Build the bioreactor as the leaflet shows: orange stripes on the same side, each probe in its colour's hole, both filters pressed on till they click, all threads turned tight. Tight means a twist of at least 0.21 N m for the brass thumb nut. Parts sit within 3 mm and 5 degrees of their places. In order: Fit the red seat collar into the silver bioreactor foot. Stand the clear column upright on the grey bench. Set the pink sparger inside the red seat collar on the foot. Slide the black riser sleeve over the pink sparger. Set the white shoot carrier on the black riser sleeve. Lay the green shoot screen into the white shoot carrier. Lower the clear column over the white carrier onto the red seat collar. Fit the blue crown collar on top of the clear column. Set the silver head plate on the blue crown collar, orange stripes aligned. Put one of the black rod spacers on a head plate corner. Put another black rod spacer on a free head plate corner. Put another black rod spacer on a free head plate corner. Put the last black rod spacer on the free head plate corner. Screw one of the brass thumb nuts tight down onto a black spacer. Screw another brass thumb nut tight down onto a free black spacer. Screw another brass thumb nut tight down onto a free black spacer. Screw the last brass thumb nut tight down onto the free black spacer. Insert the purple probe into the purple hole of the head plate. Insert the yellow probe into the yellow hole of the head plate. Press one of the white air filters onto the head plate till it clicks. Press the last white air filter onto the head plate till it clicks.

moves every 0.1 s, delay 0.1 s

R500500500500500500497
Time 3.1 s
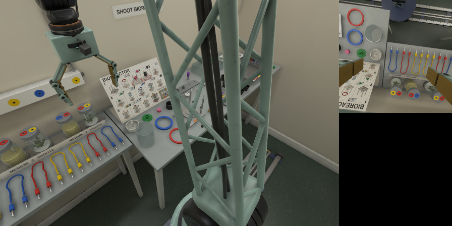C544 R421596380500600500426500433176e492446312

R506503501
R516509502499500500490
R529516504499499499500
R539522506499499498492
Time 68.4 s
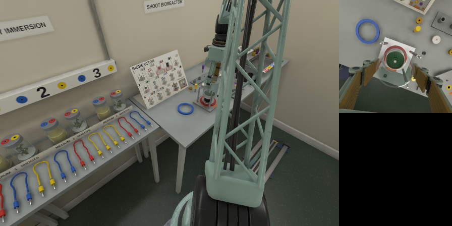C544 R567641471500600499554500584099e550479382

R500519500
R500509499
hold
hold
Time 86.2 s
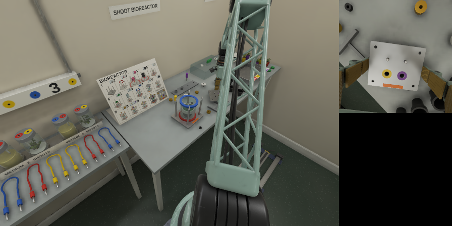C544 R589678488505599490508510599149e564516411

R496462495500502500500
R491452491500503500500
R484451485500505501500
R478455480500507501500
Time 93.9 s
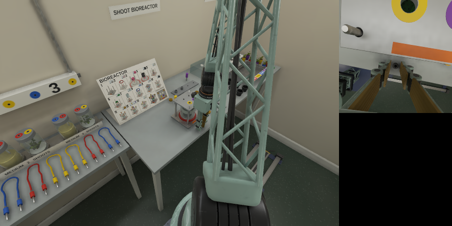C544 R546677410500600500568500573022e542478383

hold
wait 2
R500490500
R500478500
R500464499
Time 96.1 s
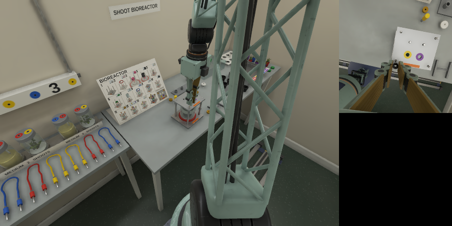C544 R527630413500600500567500574016e528452342

R495513504
R496514504
R499510501500499500500
R500507500
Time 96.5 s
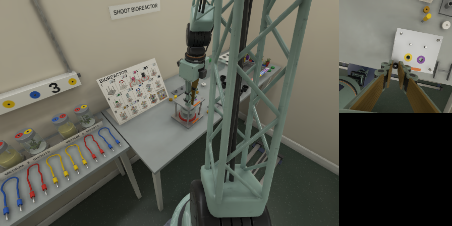C544 R525635414500600499567500574016e527454346

R500508500
R500509500
R500510500
R500507500
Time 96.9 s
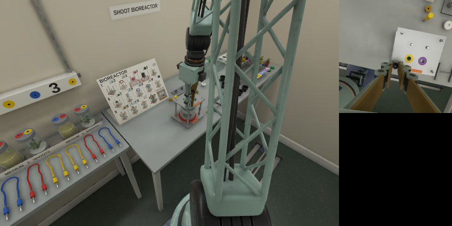C544 R525638414500600500566500575016e527455349

hold
hold
R500500500500500500510
R500500500500500500508
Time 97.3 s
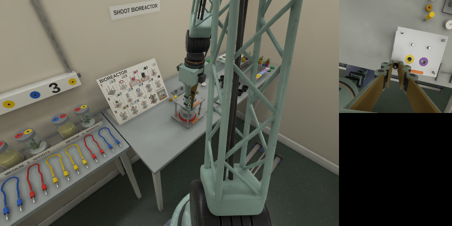C544 R525640414500600500566500575016e527456351

hold
hold
hold
hold
R500495500
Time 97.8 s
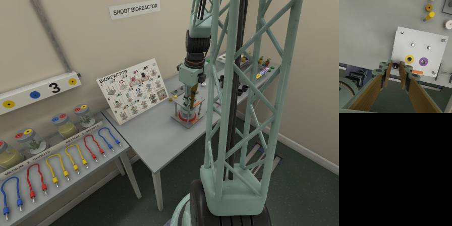C544 R525640414500600500566500575024e527456351

R500485500
R502478505500498500500
R504477514500494500500
R506481526499489500505
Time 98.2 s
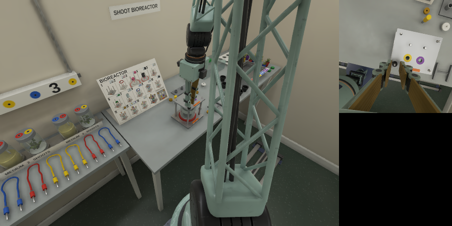C544 R526633416500600501565500576024e527454346

R508486534499485500500
R510492541500482500508
R510495543500481500500
R510498542501481499504
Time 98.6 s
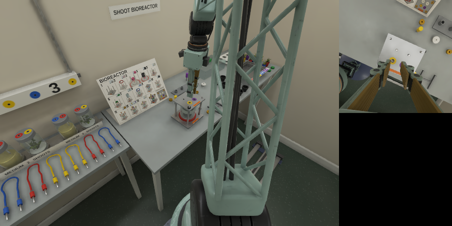C544 R529627431500600499545501589032e529455350

R510501542501481499500
R510503541502482500500
R510506542502482500500
R511508542502481500500
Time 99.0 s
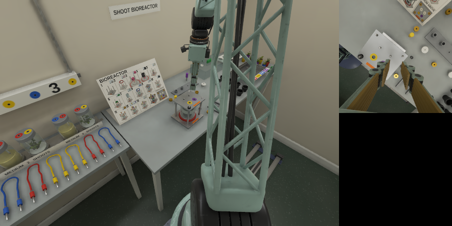C544 R533628449500600499519501598036e531462361

R510512542502481500500
R510517537502484500500
R507522529502487499500
R505529520502491499500
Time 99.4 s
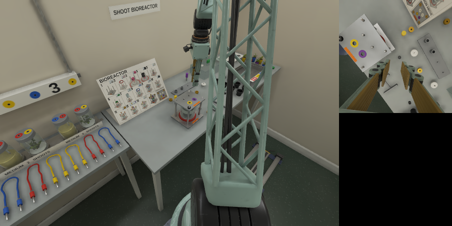C544 R537633465499600498493502600036e534471375

R502536509
R500544502
R499550499
R499551499
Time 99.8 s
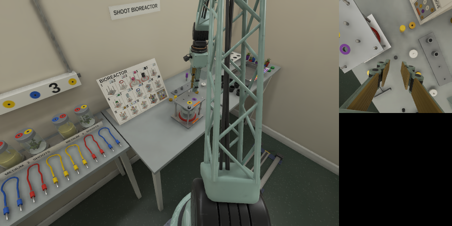C544 R538650469500600499487501599036e534480386

R500546499
R500536499
R500525499
R500514499
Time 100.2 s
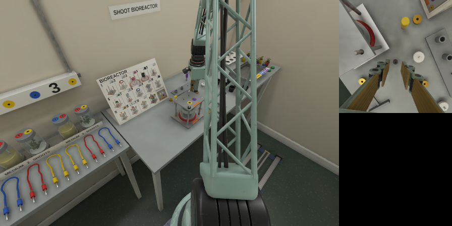C544 R538668469500600499487501599036e535490395

hold
R500501500
hold
hold
R500506500
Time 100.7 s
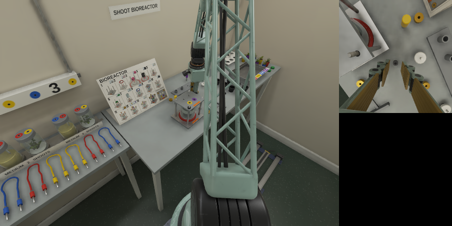C544 R538670469500600500487500599036e535492397

R500512500
R500515500
R500512500
R500509500
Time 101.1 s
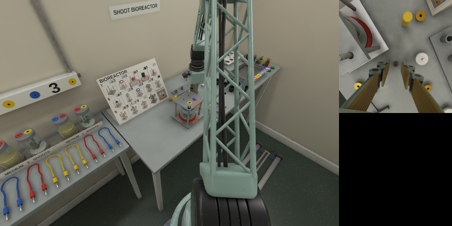C544 R538674469500600500487500599036e535494399

R500508500
R500505500
hold
hold
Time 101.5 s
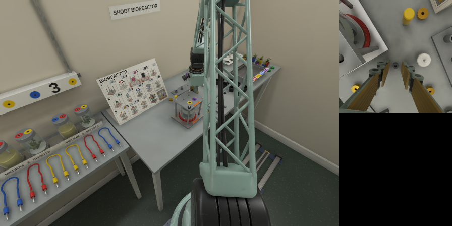C544 R538678469500600500487500599036e535496401

R500500500500500500477
hold
hold
hold
hold
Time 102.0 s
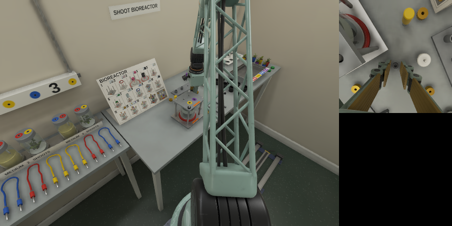C544 R538678469500600500487500599023e535496401

hold
hold
R500500500500500500497
R500500500500500500497
R500500500500500500497
R500500500500500500497
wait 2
R500490500
R500478500500500500497
R499464499500500500497
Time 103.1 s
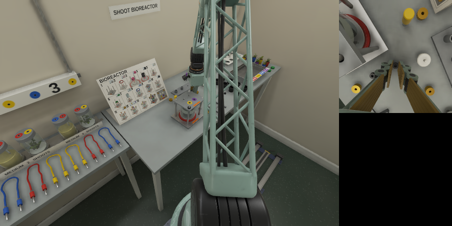C544 R538676469500600500487500599016e535496400

R499456500
R500450500499500500497
R500449500499500500497
R499450498
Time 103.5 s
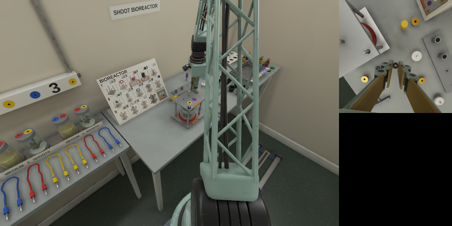C544 R538658469500600501487499599016e534485391

R496451493
R491456484
R487463475499501500500
R486474472
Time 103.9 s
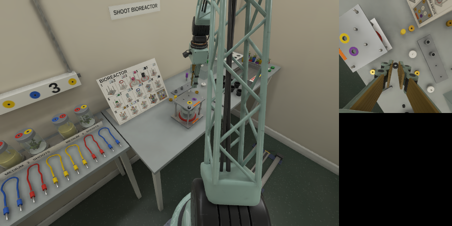C544 R536637465500600501487499599016e533473377

R487484474
R490496482498501501500
R494503489
R498505495
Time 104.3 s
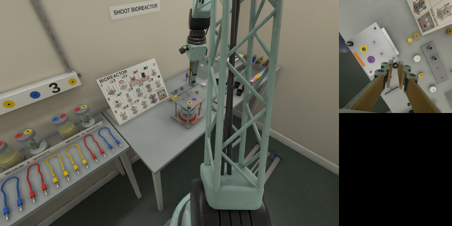C544 R531629455501600502489499599016e530465367

hold
hold
R500500500
hold
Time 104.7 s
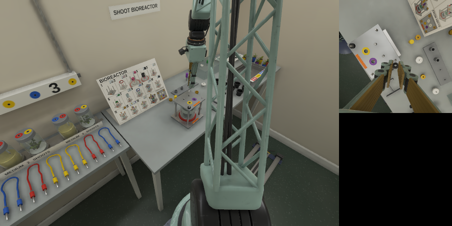C544 R530631454500600500489500599016e530466367

hold
hold
R499500500
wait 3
R497507499
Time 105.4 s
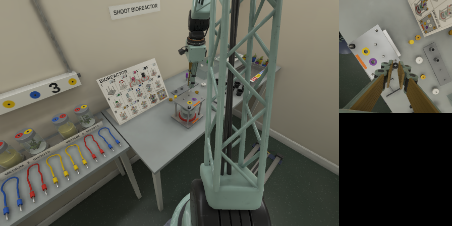C544 R530631454500600500489500599016e530466367

R494512498
R495513499
R498509500
R500508500
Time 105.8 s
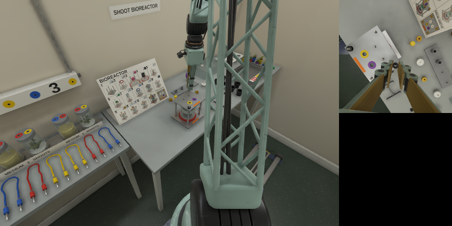C544 R528635453500600500489500599016e529467369

R500509500
R500509500
R500510500
R500507500
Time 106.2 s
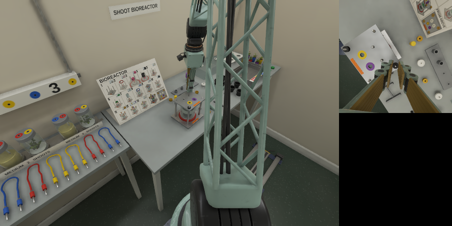C544 R528639453500600500489500599016e529469371

R500502500
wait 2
R500500500500500500510
R500500500500500500508
hold
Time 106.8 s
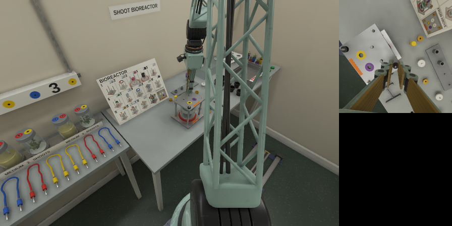C544 R528640453500600500489500599016e529469372

hold
hold
hold
R500495500
R501486500500499500500
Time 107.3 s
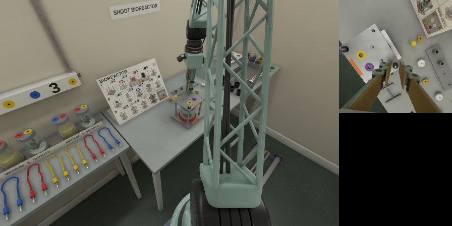C544 R528640453500600500489500599024e529469372

R507480500500497500504
R515481500500495500500
R526490501500491500512
R537500501500487500500
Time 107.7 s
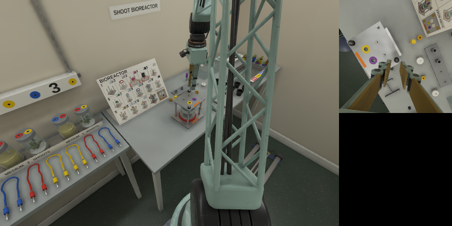C544 R533632453500600500483500599032e530466368

R541513501499486500500
R537523501499487499500
R526530501500491499500
R513534500501495499500
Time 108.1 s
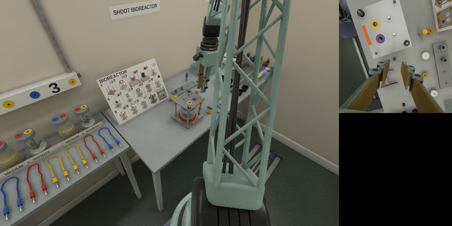C544 R549639454499600499464500593036e539469371

R504539500
R499546500
R499548499
R500542499
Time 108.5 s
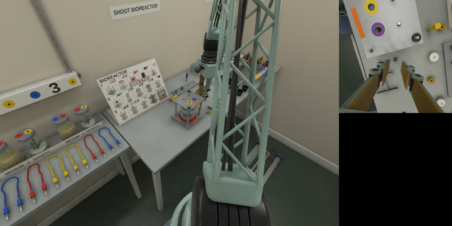C544 R551657454499600499462500592036e542477381

R500531500
R500522500
R499513500
hold
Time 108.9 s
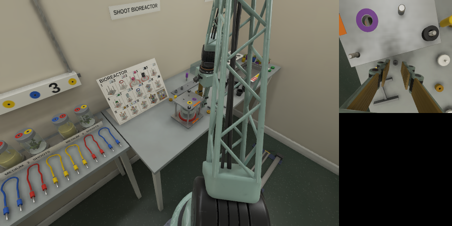C544 R551669454500600500462500592036e543485390

hold
hold
hold
R501507499
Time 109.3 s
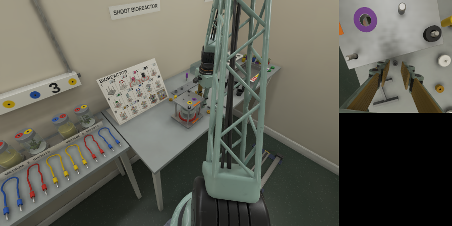C544 R551670454500600500462500592036e543486391

R501512499
R501514500
R500511500
R500510500
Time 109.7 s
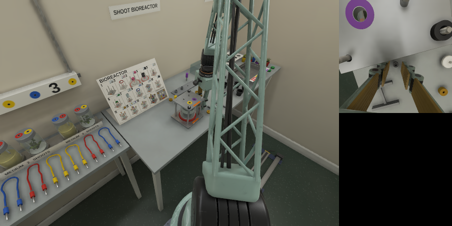C544 R551674454500600500462500592036e544488393

R500509500
R500505500
hold
hold
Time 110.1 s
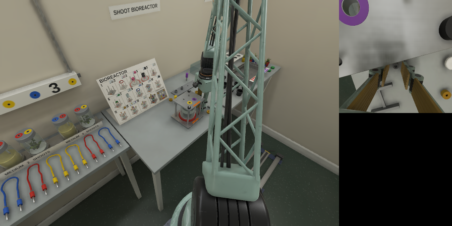C544 R551678453500600500462500592036e544491395

R500500500500500500477
hold
hold
hold
hold
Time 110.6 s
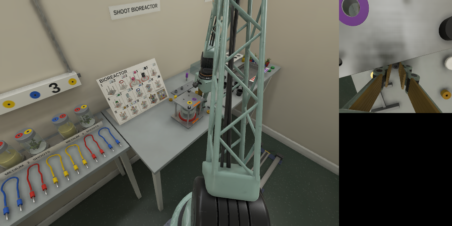C544 R551678453500600500462500592017e544491395

hold
R500500500500500500495
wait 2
R500490500
R500478500
R500464500
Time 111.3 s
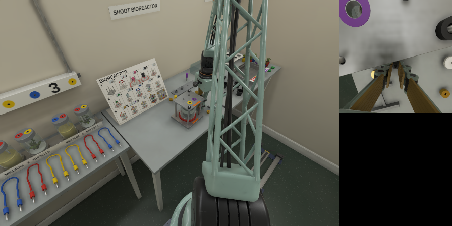C544 R551675453500600500462500592017e544490394

R500456500
R500450499
R499449498
R499451495
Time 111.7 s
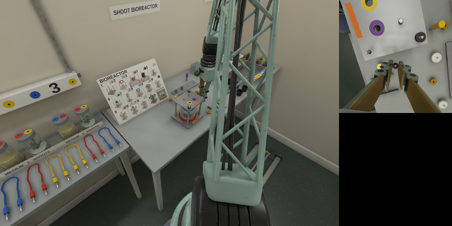C544 R551655453500600501462499592017e542479383

R498451490
R497454482499501500500
R495460475
R494472471498501500500
